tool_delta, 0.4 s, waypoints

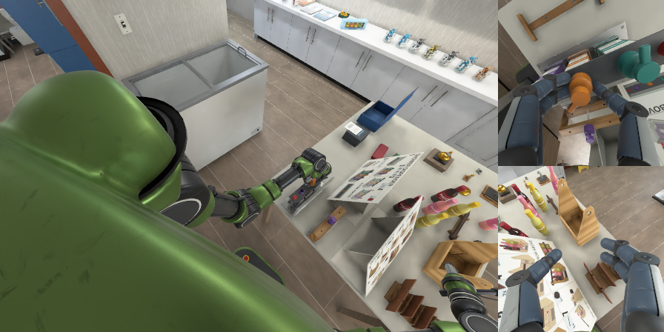R 687 701 -25, 75 65 13, 16 0 -99, 57, tips 0 -38 146, 12 37 146, -12 36 146. L 320 834 406, -1 100 -1, 98 1 18, 32, tips 0 25 145, 12 -24 146, -12 -24 146. Base. Camera 1008, 0 86 51, 100 0 0

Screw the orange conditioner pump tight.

R500500500500500500501t500500500i500500500m500500500 L500502500499501490492t500491498i500508499m500507499 B500500500
